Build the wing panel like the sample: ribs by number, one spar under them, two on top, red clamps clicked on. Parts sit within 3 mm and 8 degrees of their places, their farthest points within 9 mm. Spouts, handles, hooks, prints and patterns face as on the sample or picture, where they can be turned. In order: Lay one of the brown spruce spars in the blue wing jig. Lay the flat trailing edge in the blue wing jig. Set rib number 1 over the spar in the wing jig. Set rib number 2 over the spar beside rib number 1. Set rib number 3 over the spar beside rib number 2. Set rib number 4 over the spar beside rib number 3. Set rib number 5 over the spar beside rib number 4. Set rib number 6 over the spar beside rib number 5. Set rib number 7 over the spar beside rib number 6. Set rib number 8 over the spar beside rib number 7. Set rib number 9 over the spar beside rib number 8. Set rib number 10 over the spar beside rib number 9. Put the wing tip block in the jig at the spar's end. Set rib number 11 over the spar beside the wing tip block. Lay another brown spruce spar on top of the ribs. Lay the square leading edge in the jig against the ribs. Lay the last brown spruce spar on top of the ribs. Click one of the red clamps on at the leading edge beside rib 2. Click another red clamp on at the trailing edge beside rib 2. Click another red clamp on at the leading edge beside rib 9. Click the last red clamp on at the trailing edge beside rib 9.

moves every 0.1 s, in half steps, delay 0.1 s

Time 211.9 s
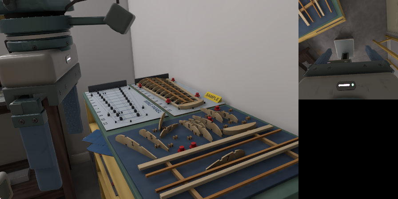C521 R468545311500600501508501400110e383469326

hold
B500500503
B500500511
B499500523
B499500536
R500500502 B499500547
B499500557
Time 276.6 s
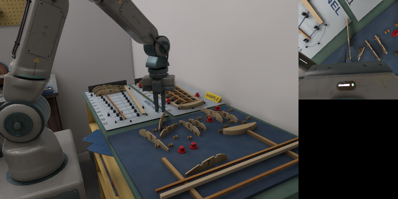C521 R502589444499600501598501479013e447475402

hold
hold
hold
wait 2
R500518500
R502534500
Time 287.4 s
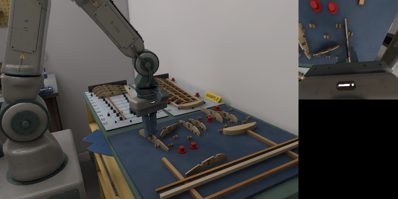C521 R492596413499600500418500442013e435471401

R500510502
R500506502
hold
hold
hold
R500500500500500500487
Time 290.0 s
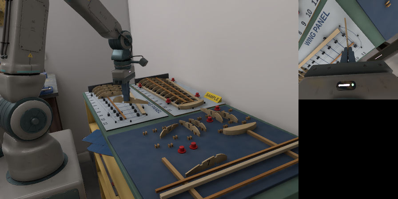C521 R469584468500600500471499404002e427471411

R458498603500464500500
R458500605500466500500
R458500603500466500500
R456500603502464500500
R458502603502464500500
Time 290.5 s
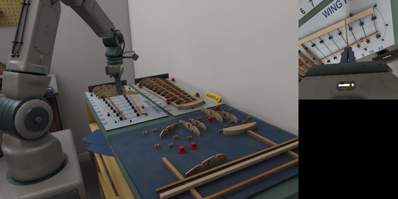C521 R458584495499600499502499400002e431476425

R458506603502464500500
R458512603500466500500
R459522597500468500500
R468536580500474500500
R477548557502480500500
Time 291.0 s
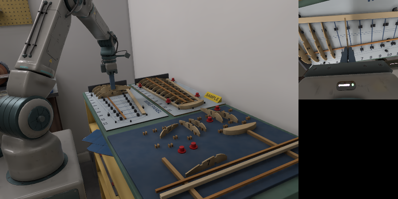C521 R447587520499600499531499405002e433485442

R489542531502488500500
R497528510
R500514500
R500508498
hold
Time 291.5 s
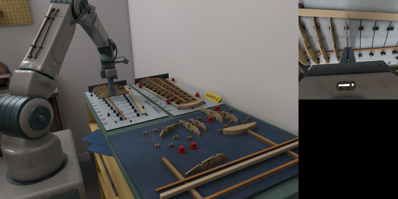C521 R445595526499600500538500408002e435492450

hold
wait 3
R498508500
R498516500500502500500
R498520500
R500516500
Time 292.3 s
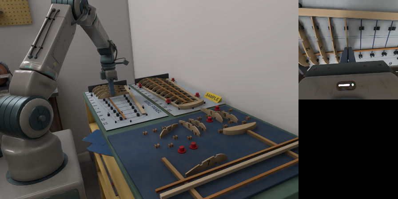C521 R445597526499600500538500407002e435493451

R500516498
R500516498
R500508500
R500502500
R500500500
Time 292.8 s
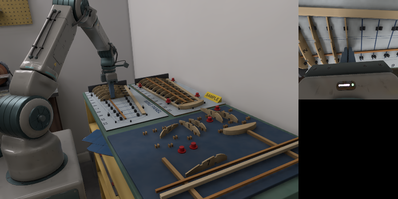C521 R444599526499600500537500407002e435493452

hold
hold
R500500500500500500511
hold
hold
hold
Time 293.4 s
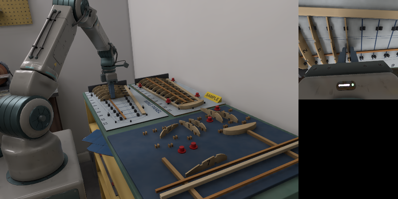C521 R444600526499600500537500407013e435493452

R500492498
R502480498
R507462495500498500500
R518442487500492500500
R541438470500482500500
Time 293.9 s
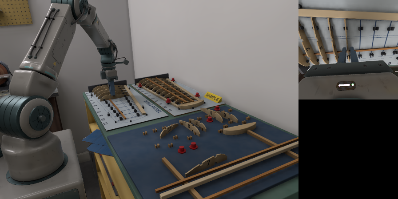C521 R445594525499600500538500408013e435492450

R568452452500472500500
R586472438500466500500
R595486433498462500500
R595492433498462500500
R593498433500462500500
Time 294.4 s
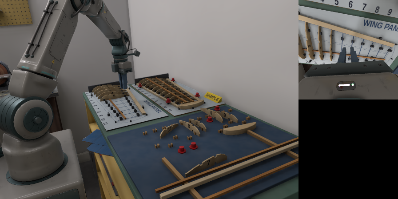C521 R462585514499600500559500419013e441486438

R593500433500462500500
R593500433500460500500
R593500433498460500500
R595500433500462498500
R595500433500462498500e543506458
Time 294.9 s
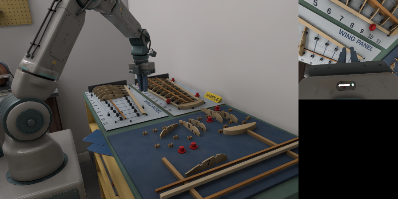C521 R488585495499600500584500446013e450484428

R593500433500462500500
R593500433500462500500
R593500433500462500500
R593500433500460500500
R593500433498460500500
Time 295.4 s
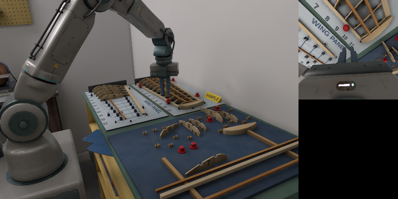C521 R509585480500600501597501474013e461487418

R593500433500462500500
R593500433500462500500
R595502433500462500500
R593504433500462500500
R587510436500464500500
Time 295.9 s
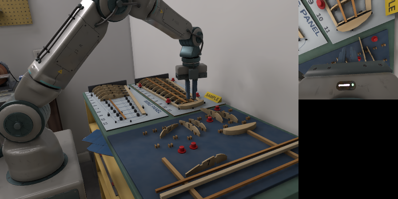C521 R536585462499600501599501511013e473493409

R579516443500466498500
R559520458500474500500
R536520475500484500500
R516516488
R505510497
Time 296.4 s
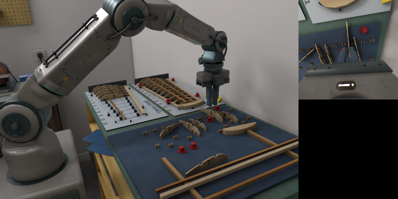C521 R551590451499600501594501533013e483502403

hold
hold
R500500500
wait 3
R500516500
R500534500
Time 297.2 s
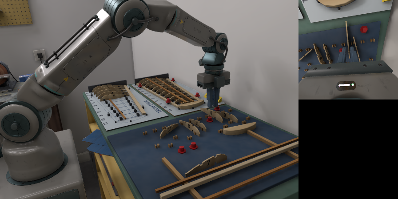C521 R552591451499600501594501533013e483503403

R500538500
R500528500
R500518500
R500512500
hold
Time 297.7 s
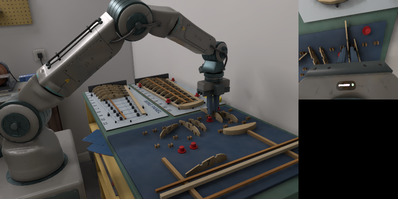C521 R552598451499600501594501533013e485505404

hold
hold
R500500500500500500487
hold
hold
hold
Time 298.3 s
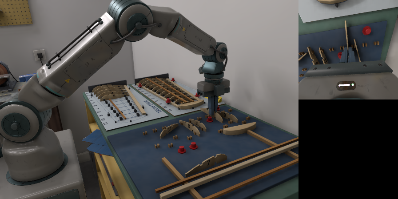C521 R552598451499600501594501533002e485505404

R500492500
R500480500
R493460505500502498500
R480442511500508500500
R458438526500516500500
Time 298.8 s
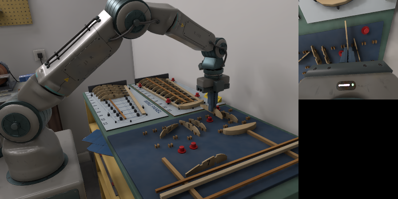C521 R551593451499600501595500532002e484504404

R433452542500528500500
R415472556498536500500
R406486561500540500500
R408494559500540500500
R408498557500540500500
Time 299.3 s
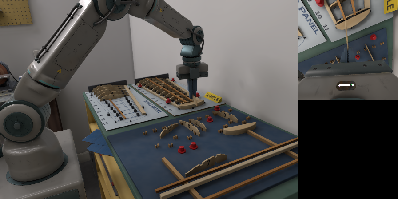C521 R532584463500600501600500505002e472492409

R408498559500538500500
R408500559500538500500
R408500557500540502500
R408500559500540502500
R408500559500540500500
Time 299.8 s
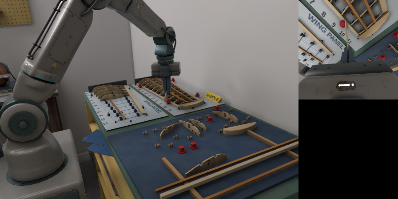C521 R509584478500600500596500471002e460485416

R408498559502540500500
R408500559502540500500
R408500559500538500500
R408500559500538500500
R408500559500540502500e470498528
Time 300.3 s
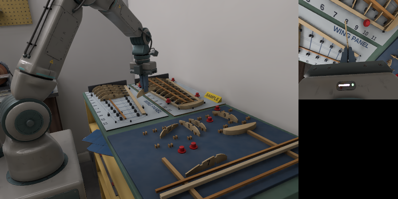C521 R485584493500600500580500440002e449482424

R408500557502540502500e471500530
R408502559502540500500e469502534
R408506559500540500500
R408514559500540500500
R417528552500536502500
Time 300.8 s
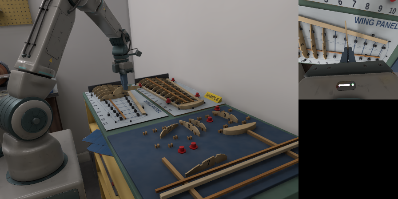C521 R462585507500600500554500416002e441482433

R431542544502528500500
R455546530502520500500
R478540513
R495526503
R502512500500500500500
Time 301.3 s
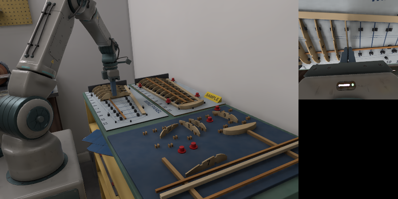C521 R449594515499600500538500407002e436487442

R502504500
hold
hold
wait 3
R500506500
R498514500500502500500
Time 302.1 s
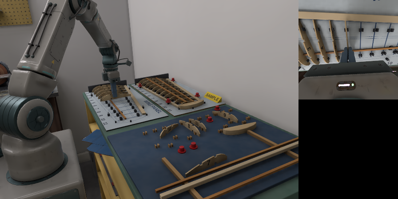C521 R449595515499600500538500407002e436487443

R498518500
R500518500
R502516500
R500516500
R500508498
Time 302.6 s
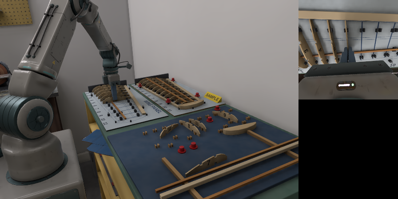C521 R449599515499600500537500407002e437489445

R500502498
R500500498
hold
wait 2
R500500500500500500511
hold
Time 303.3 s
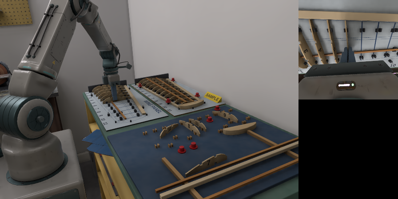C521 R449599515499600500537500407002e437489445

hold
hold
R500492500
R500480500
R505460491
R514440476
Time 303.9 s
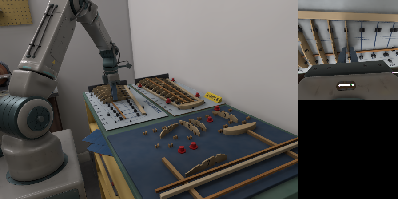C521 R449598515499600500537500407013e437488444

R528438450
R544452422500498500500
R555472403
R560486396500498500500
R558494396498498500500
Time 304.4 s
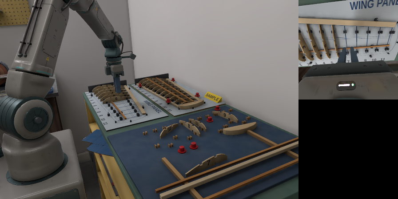C521 R456586504500600500538500407013e435479430

R560498396498498500500
R560500396
R560500396500498500500
R558500396
R558500396500498500500
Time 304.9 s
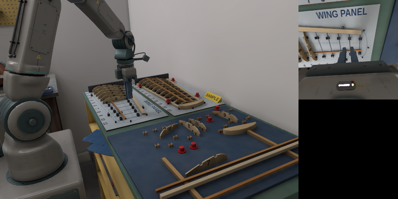C521 R473585475500600500539500408013e434473415

R560500396
R560500396498498500500
R560500396498498500500
R560500396
R558500396500498500500
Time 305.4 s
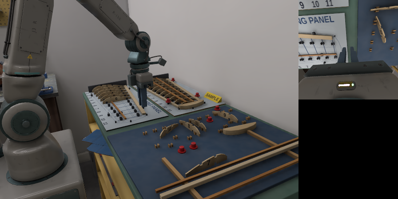C521 R488585448500600500541500409013e434471405

R558500396
R560500396500498500500
R560500396
R560500396498498500500
R558500396
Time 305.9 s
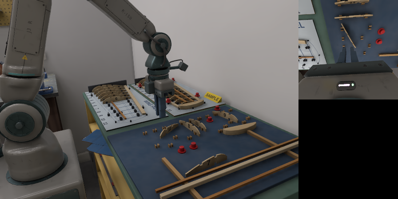C521 R503585422499600501542501409013e438471399

R558500396498498500500
R558500396500498500500
R560500396
R560502396500498500500
R557508401
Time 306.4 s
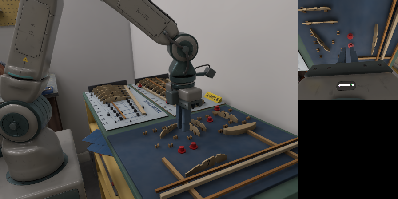C521 R517585398499600501544501410013e447474392

R552516411
R539520431
R525520457
R511516479498498498500
R503512494
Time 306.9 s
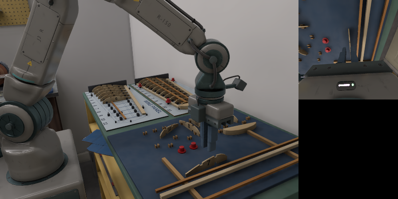C521 R530589376499600501544501410013e458480386

hold
hold
hold
hold
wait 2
R502518500
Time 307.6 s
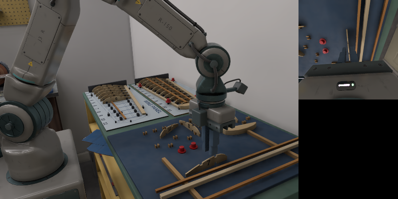C521 R530590375500600500545500411013e459480386

R502534500
R500540500
R500530500
R498518500
R500510500
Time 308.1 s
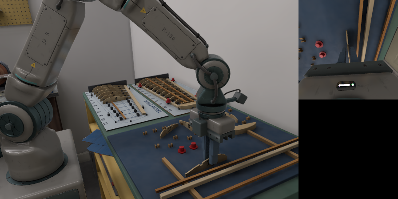C521 R530597375500600500545500411013e462483385

R500504500
hold
hold
R500500500500500500487
hold
hold
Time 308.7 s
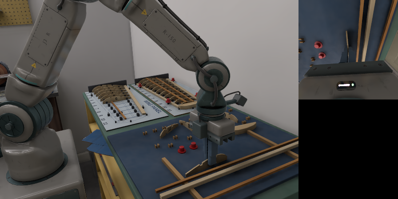C521 R530598375500600500545500411002e463483385

hold
R500494500
R500480500
R495460507500496500500
R489442519500488500500
R475438543500472500500
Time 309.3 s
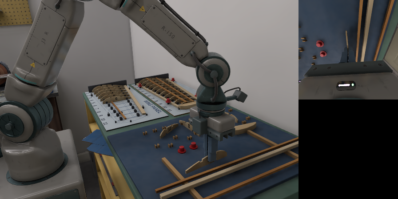C521 R530594375500600500546500411002e461482385

R459452571500454500500
R446472591500440500500
R441486598500434502500
R443494599500432502500
R442498600500432500500
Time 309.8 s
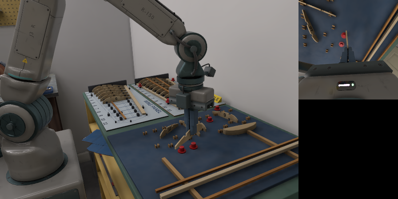C521 R520584393500600500578500437002e447474390

R442500600500432500500
R440500600500432500500
R442500600500434500500
R442500600502434500500
R442500600502432502500
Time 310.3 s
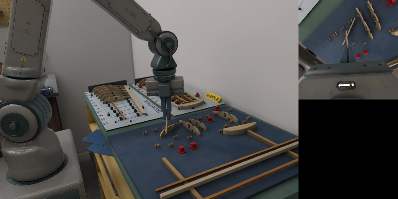C521 R505584418500600500600500492002e438471395

R442500600500432502500
R440500600500434500500
R440500600500434500500
R442500600502432500500
R442500600502432500500
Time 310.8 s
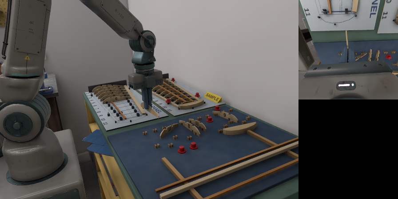C521 R489584444500600500587500549002e435471400

R440500600502434500500
R440500600500434500500e524512526
R442500600500434500500
R444502601500432502500
R440502600502432502500
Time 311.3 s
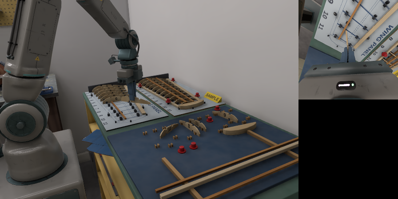C521 R474584469500600500544500590002e440473407

R440502600502434500500
R443506599500434500500
R443514599500434500500
R448528589500440500500
R457542572502452500500
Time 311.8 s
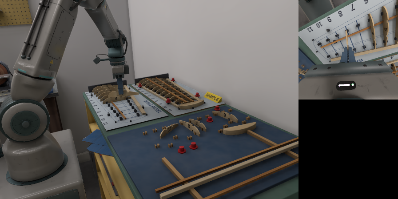C521 R459585495499600500486500599002e448480420

R473546546502468500500
R488538523
R497524506
R500512498500500500500
hold
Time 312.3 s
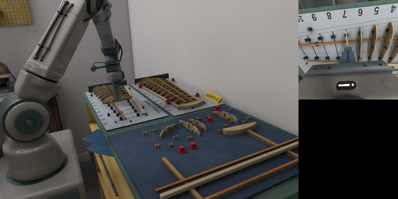C521 R453594505499600500462499593002e453488431

hold
R500500500
R500500500
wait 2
R500508498500502500500
R500514498
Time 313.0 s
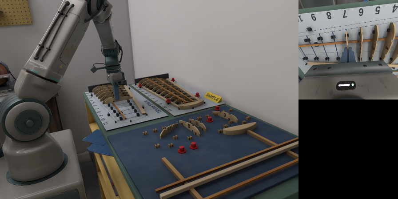C521 R453595505499600500462500593002e454488431

R500518498500502500500
R500516500
R500516500
R500518500500500500500
R500508500
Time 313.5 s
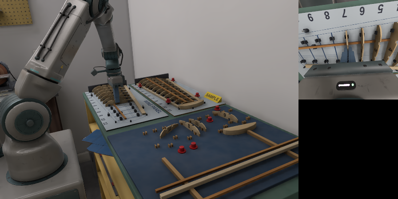C521 R453599505499600500463500593002e455489433

R500502500
hold
hold
R500500500500500500511
hold
hold
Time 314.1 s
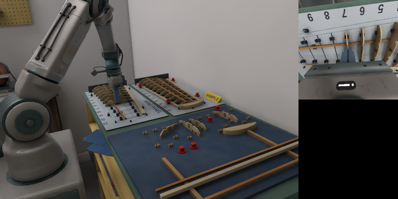C521 R453599505499600500463500593002e455489433

R500500498
R500498498
R500488500
R502474498
R510452489500506500500
R522440475500514500500
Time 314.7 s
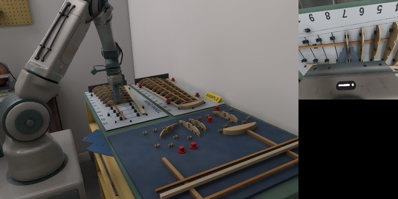C521 R453597505499600500463500593013e454488432

R541446456500526500500
R556464440500534500500
R563480431500538500500
R563488431500538500500
R563494431500538500500
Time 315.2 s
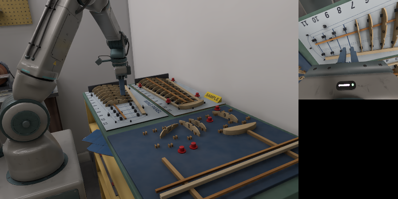C521 R464586494499600500485500599013e450481419

R565498433500538500500
R565500431500538500500
R563500431500538500500
R563500431498538500500
R563500433498538500500
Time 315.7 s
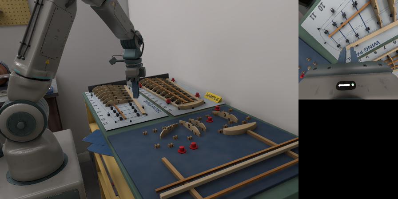C521 R480585476499600501519499598013e449477410

R565500433500538500500
R563500431500538500500
R563500431500538500500
R563500433500538500500
R563498433500538500500
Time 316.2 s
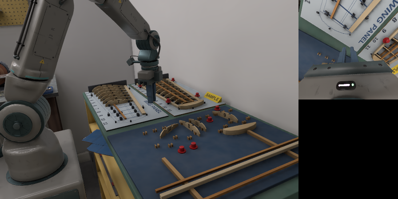C521 R496585459499600501551500586013e449476403

R563500431498538500500
R563500431498538500500
R563502433500538500500
R565504431500538500500
R563508431500538500500
